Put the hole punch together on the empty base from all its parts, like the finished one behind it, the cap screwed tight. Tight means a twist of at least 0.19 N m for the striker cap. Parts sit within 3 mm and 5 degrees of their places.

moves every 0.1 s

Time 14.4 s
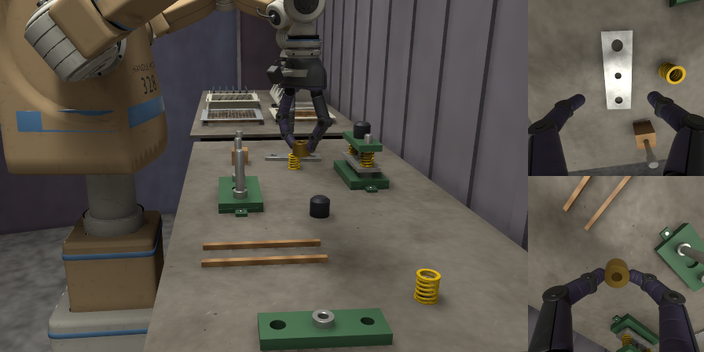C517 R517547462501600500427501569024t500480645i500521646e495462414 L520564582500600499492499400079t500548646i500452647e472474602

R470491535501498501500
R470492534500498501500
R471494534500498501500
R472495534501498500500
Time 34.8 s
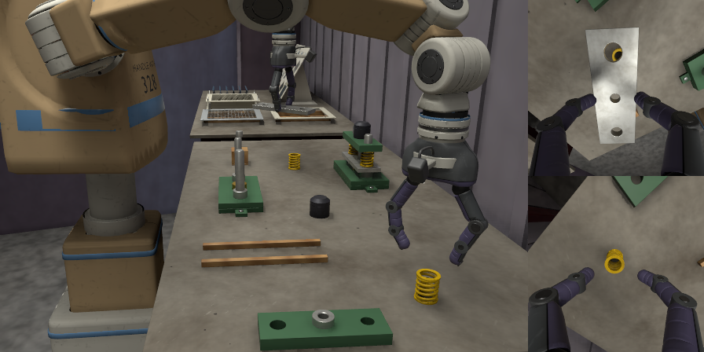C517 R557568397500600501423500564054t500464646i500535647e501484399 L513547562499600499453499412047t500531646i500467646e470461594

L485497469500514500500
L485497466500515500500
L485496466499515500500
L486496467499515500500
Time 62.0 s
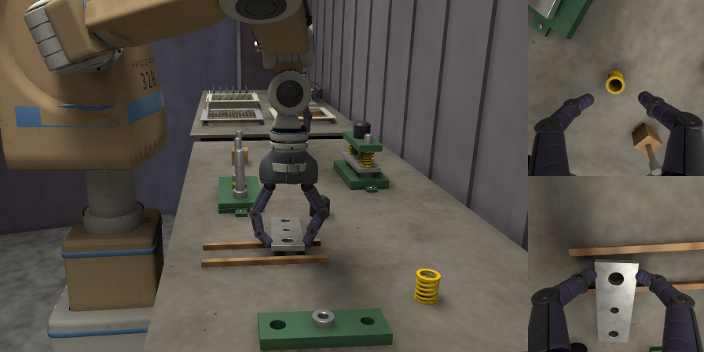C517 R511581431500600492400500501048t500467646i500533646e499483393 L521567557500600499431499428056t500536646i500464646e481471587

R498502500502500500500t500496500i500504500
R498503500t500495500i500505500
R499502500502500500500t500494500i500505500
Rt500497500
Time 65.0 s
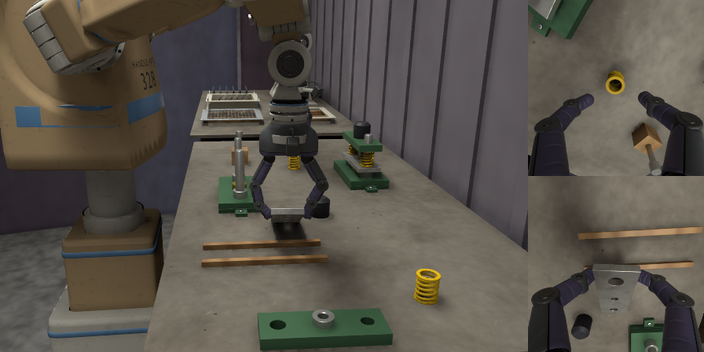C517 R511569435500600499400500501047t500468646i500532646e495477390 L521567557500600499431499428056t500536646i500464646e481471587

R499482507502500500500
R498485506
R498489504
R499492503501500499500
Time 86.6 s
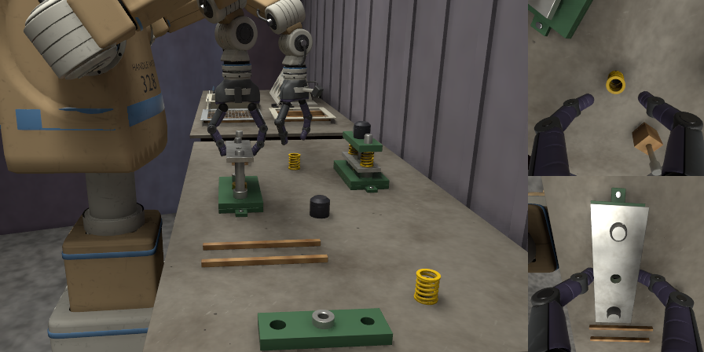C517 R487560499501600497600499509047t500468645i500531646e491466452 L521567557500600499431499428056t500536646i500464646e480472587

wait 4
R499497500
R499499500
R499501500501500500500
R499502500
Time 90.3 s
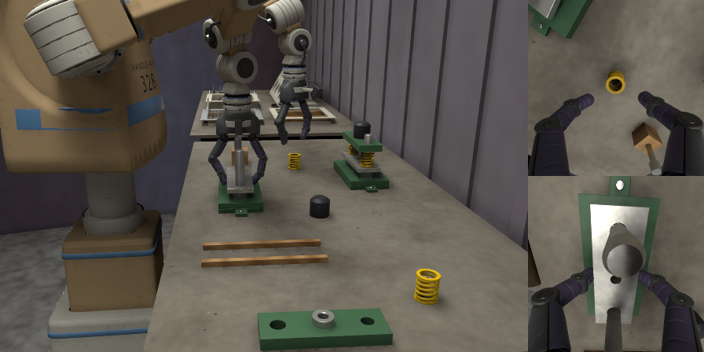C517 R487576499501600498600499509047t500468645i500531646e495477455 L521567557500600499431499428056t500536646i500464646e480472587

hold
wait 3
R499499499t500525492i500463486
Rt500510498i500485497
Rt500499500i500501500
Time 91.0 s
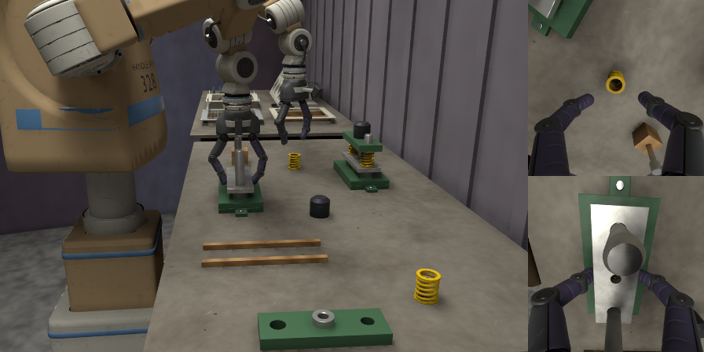C517 R487576499501600498600499509048t500467646i500532646e495477455 L521567557500600499431499428056t500536646i500464646e480472587

Rt500497500i500503500
Rt500495500i500504500
Rt500493500i500507500
hold
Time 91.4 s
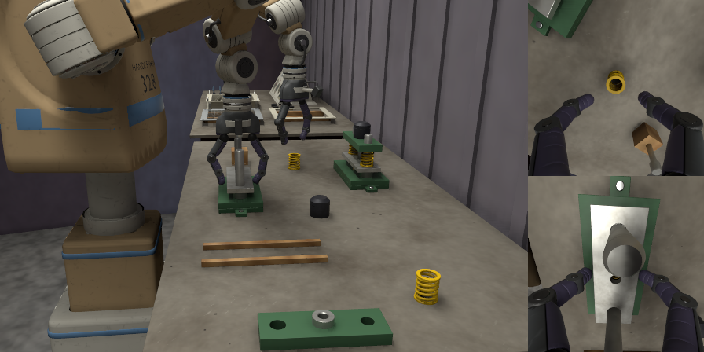C517 R487576499501600498600499509060t500461646i500538647e495477455 L521567557500600499431499428056t500536646i500464646e480472587

R499499499t500497500i500504500
Ri500501500
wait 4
R499499498
hold
R499499498
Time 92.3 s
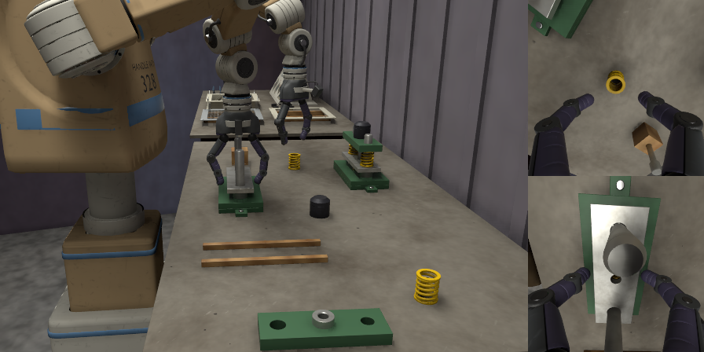C517 R487576499501600498600499509064t500459646i500540647e495477455 L521567557500600499431499428056t500536646i500464646e480472587

hold
hold
R500494499
R500487498
R499475498500501500500
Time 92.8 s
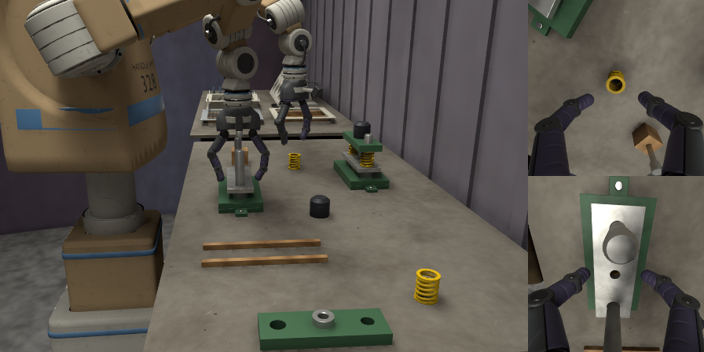C517 R488573499501600498600499509064t500459646i500540647e494475454 L521567557500600499431499428056t500536646i500464646e480472587

R499465499
R500458499501502501500
R500456497501502501500
R502458494500504500500
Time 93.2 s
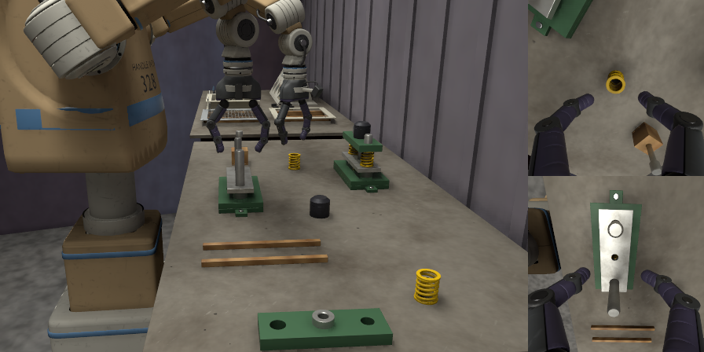C517 R488556498500600500600500506064t500459646i500540647e492465449 L521567557500600499431499428056t500536646i500464646e480472587

R506464490500506500500
R514478480500511501500
R522490470500515501500
R525496464500518500500
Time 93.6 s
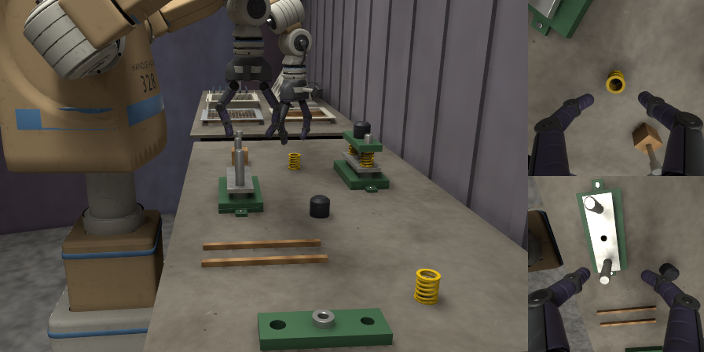C517 R495548490500600500599500489064t500459646i500540647e492460439 L521567557500600499431499428056t500536646i500464646e480472587

R525497464499518500500
R526497464499518500500
R526497465500518500500
R526498463500518499500
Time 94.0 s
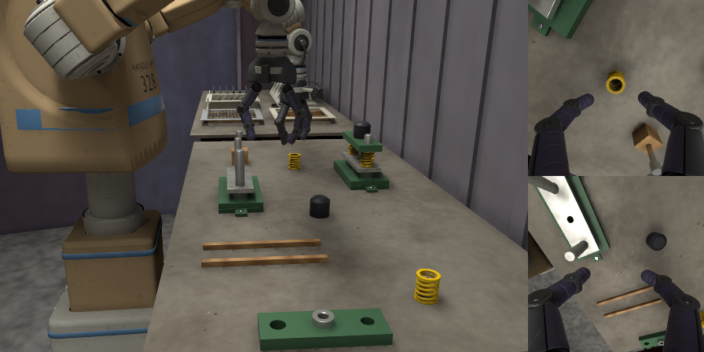C517 R506547475499600500593501464064t500459646i500540647e495461425 L521567557500600499431499428056t500536646i500464646e480472587

R526500462500518499500
R525501461499518500500
R525500461499518500500e499503475
R524500462499517500500e495497477
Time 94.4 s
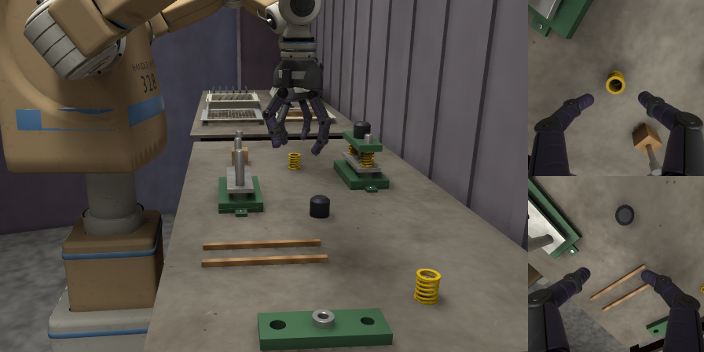C517 R516548459499600500581501441064t500459646i500540647e495462413 L521567557500600499431499428056t500536646i500464646e480472587

R523501461500517499500
R523502462500517499500
R524504461500518499500
R524504462499517500500
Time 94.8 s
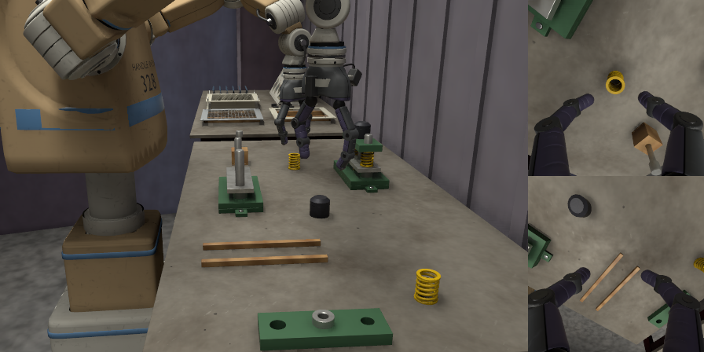C517 R526550443499600500564501423064t500459646i500540647e494464403 L521567557500600499431499428056t500536646i500464646e480472587

R523503462499517500500
R523503461499518499500
R524503461499518499500
R524503461500517499500e502506496
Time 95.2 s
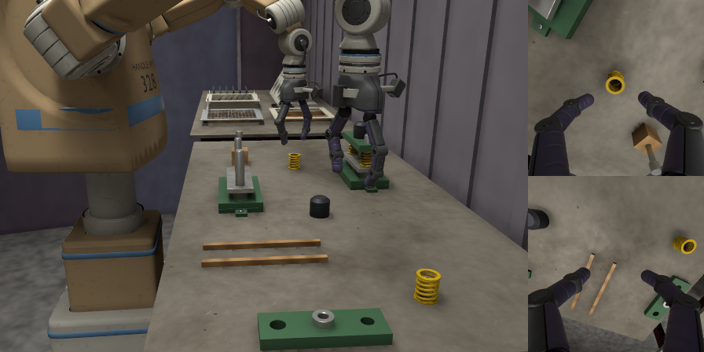C517 R537551427499600500542501409064t500459646i500540647e493467397 L521567557500600499431500428056t500536646i500464646e480472587

R525503461500517499500
R525503462499517499500
R526503462499518500500
R525505463499518499500
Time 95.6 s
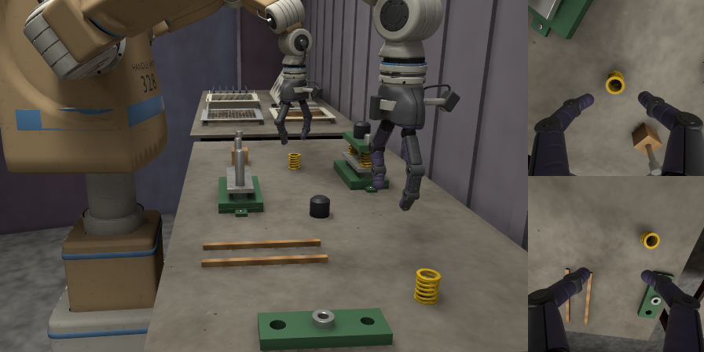C517 R547553411498600501519501402064t500459646i500540647e495470396 L521567557500600499431500428056t500536646i500464646e480472587

R523508466499517499500
R519516469499515499500
R515524475500512499500
R509529483500509499500
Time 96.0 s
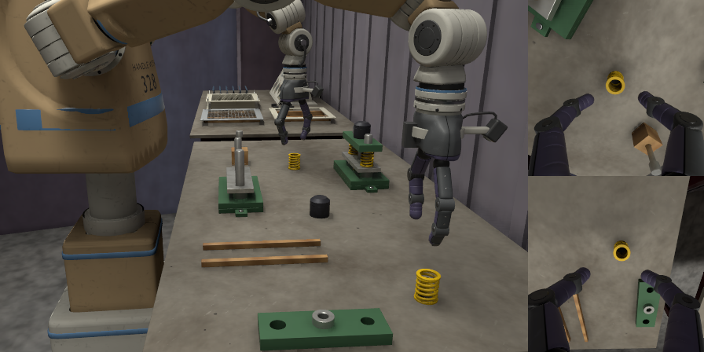C517 R555562398499600501499501400064t500459646i500540647e500479400 L521567557500600499431500428056t500536646i500464646e480472587

R505528490499506499500
R502521496499504499500
R500513498
R499505500
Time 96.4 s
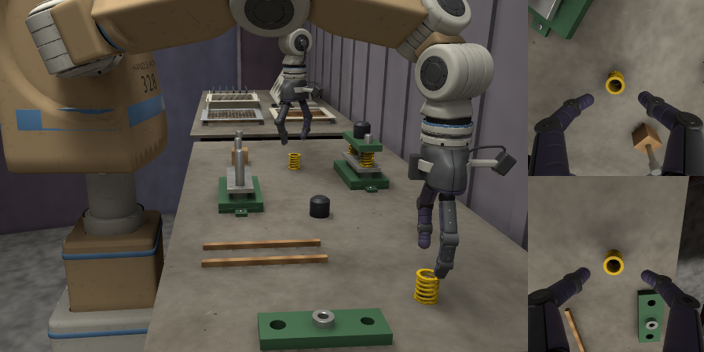C517 R557570396499600500494500400064t500459646i500540647e502486400 L521567557500600499431500428056t500536646i500464646e480472587

hold
hold
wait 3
R497498502
R496498503
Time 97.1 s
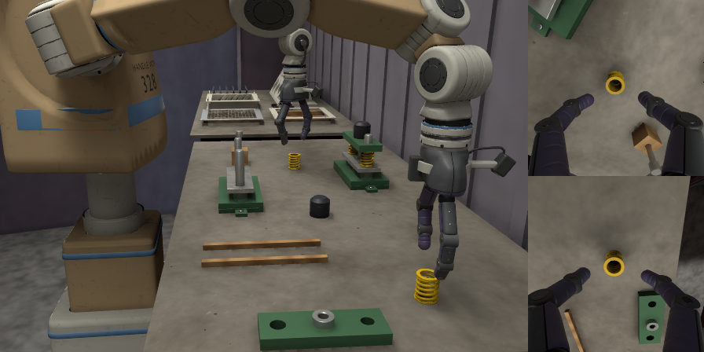C517 R557570396499600500494500400064t500459646i500540647e502486400 L521567557500600499431500428056t500536646i500464646e480472587

hold
hold
Rt500501500i500499500 Lt500499500i500501500
R498500501t500505500i500495500 L499501500t500497500i500504500
R498503501 L499504500t500491498i500513498
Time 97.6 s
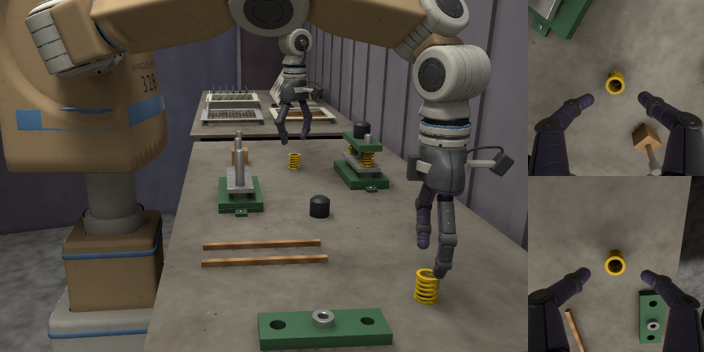C517 R556570397499600500494500400062t500460646i500539647e502486400 L521567556500600499431500428054t500535646i500465646e480472587

R498506501t500505500i500495500 L498510501t500496499i500505499
R498509501500501500500t500507499i500489498 L498514502t500502500i500498500
R498512502t500501500i500499500 L499518501i500494501
R497513502i500501500 L500519500
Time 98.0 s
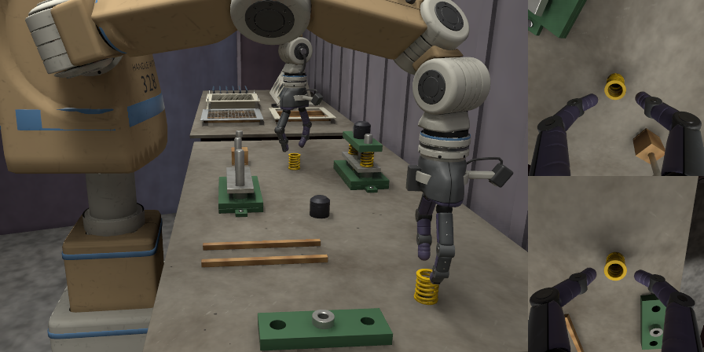C517 R557574397499600500493500400046t500467645i500530646e502488400 L521573557500600499431499428049t500534646i500468646e482476587

R497511502t500498501 L500518500
R497509501 L499514501
R498506501 L498510501500499500500
R498502501 L499505501
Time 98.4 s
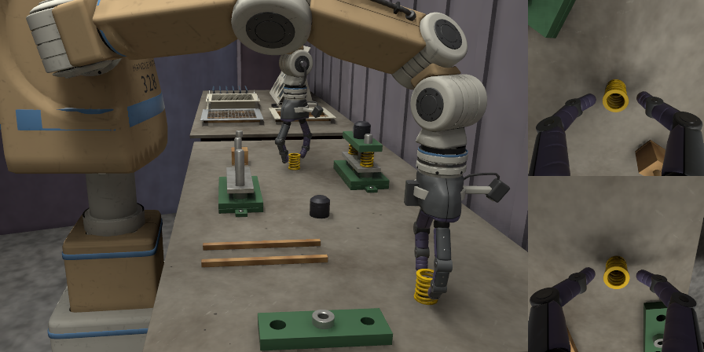C517 R557579397499600500493500400052t500465646i500534646e503491400 L521579557499600500431499428051t500535646i500467646e484480586

R497500501 L499502500
hold
hold
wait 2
L499499501
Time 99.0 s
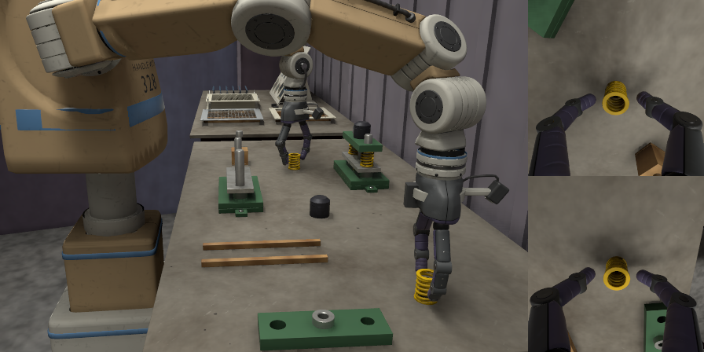C517 R556579397499600500493500400052t500465646i500534646e503491399 L522580557500600500431499427051t500535646i500467646e484481586

L499499502
hold
L498499502
hold
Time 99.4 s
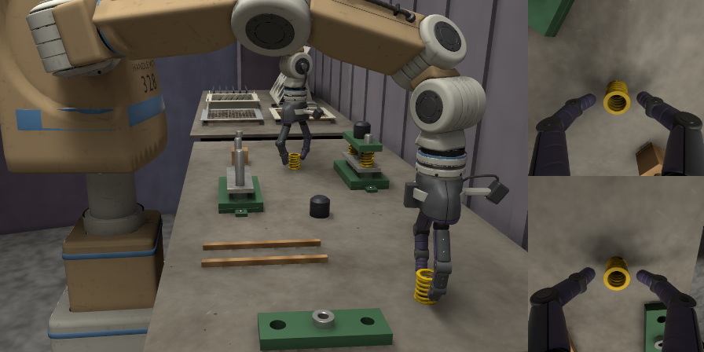C517 R556579397499600500493500400052t500465646i500534646e503491399 L522580557500600500431499427051t500535646i500467646e484481586

hold
Rt500505500i500495500 Lt500495500i500505500
hold
Rt500505500
Rt500505500i500496500 Lt500495500i500505500
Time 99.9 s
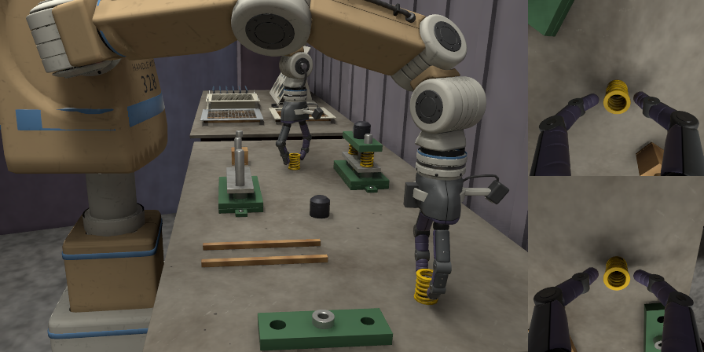C517 R556579397499600500493500400043t500470646i500530646e503491399 L522580557500600500431499427043t500530646i500471646e484481586

Rt500505500i500496500
Rt500505500i500496500 Lt500495500i500504500
Rt500505500i500496500 Lt500496500i500504500
Rt500505500i500496500 Lt500496500i500504500
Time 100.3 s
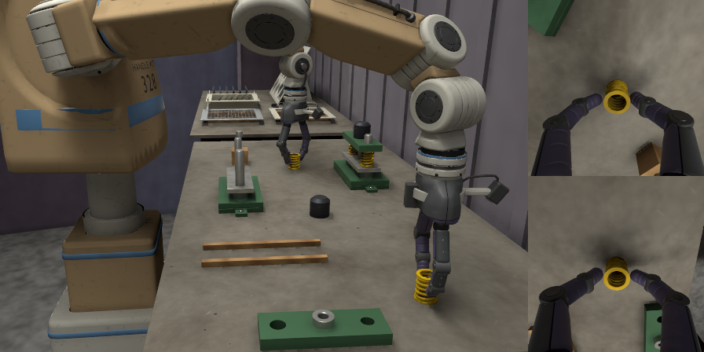C517 R556579397499600500493500400032t500476646i500525646e503491399 L521580557500600500431499427033t500525646i500475646e484481586

Rt500505500i500496500 Lt500495500i500504500
Rt500505500i500496500 Li500504500
Rt500503499 Lt500498499i500504499
Rt500508497i500488496 Lt500493497i500512496
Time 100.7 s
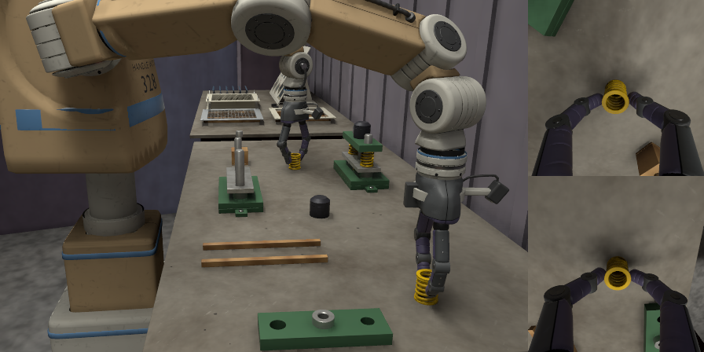C517 R556579397499600500493500400027t500480646i500524647e503491399 L521580557500600500431499427028t500522646i500477647e484481586

R498499501t500513494i500479492 Lt500488495i500519493
Rt500515494i500477491 Lt500487495i500520492
Rt500515494 Lt500486496i500520493
hold
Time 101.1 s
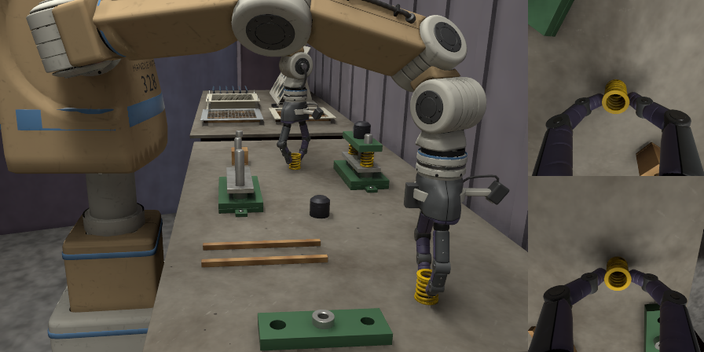C517 R557579397499600500493500400025t500481645i500522646e503491400 L521580557500600500431499427025t500521645i500479646e484481586

hold
Lt500487495
hold
R497497501 L499498500
R497494501 L498494500
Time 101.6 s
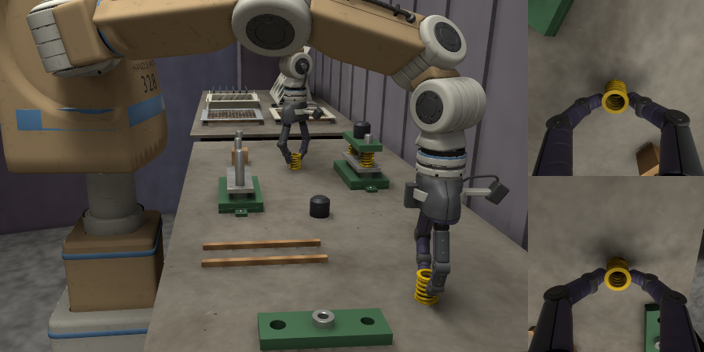C517 R556579397499600500493500400025t500481645i500522646e503491399 L522580557500600500431499427025t500520646i500479646e484481586

R497490501 L498488500500501500500
R497482501500499500500 L497479500
R496474502 L497470499
R494468504500498500500 L496463497
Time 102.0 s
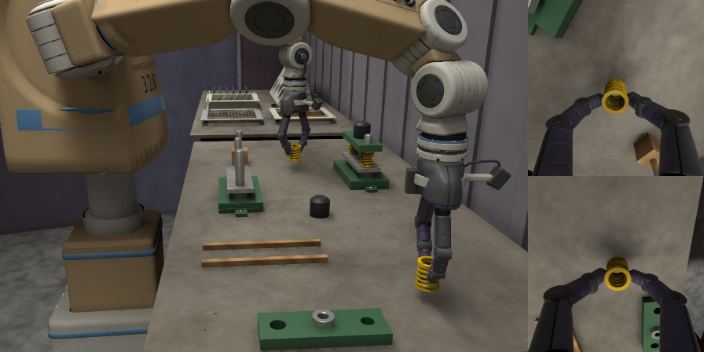C517 R556573398499600500494500400025t500481645i500522646e502487399 L521573557500600500431499428025t500520645i500478646e482476587

R492467506500498500500 L494461494500501500500
R489468508500497500500 L490462489500502500500t500487495i500522492
R485471511500497500500 L485466483500503500500
R480476515500496501500 L480473477500504501500
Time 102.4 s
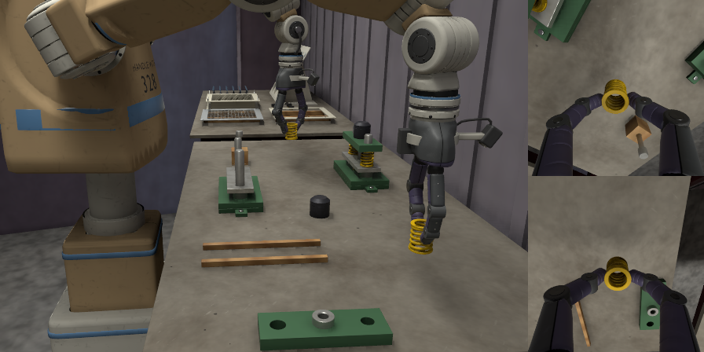C517 R553561401500600500498500400025t500481645i500522646e498478396 L518558552500600499429500430025t500521646i500479646e478466586

R476480519500495501500 L477478473500504501500
R474484521500495501500e491491489 L474482471500504501500
R475487521500495500500 L474484471500504500500
R475487521500495501500 L475485470500504500500
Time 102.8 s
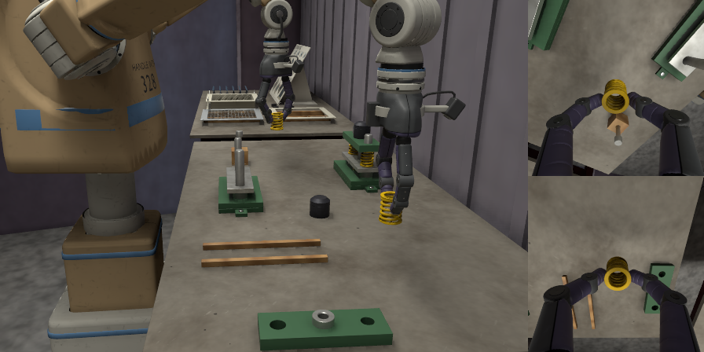C517 R544554409500600500505500400025t500481645i500522646e493472391 L508550540500600500425500434025t500521646i500479646e476461582

R474487522500495501500e492488497 L475485470499504501500
R474486522500496501500 L476486470499504501500
R473485522500496501500e492486500 L476487469499504500500
R474486522501495501500 L475493469500504500500
